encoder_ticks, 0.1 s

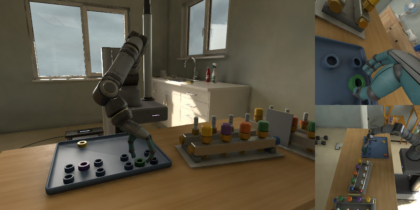R joints 0 50 -32 86 75 59 -111, 557 -97 37, 0 0 -100, 72 69 0, 37, tips 13 15 104, 20 64 105, 5 64 106. Torso joints 573. Base. Camera 1049 -256 307, -90 39 -21, 40 92 0
2045,2619,1682,3025,2906,2715,783,37,13,15,104,20,64,105,5,64,106,573,0,0,2048

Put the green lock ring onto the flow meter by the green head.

2052,2630,1688,3026,2914,2710,770,37,13,15,104,20,64,105,5,64,106,572,0,0,2048
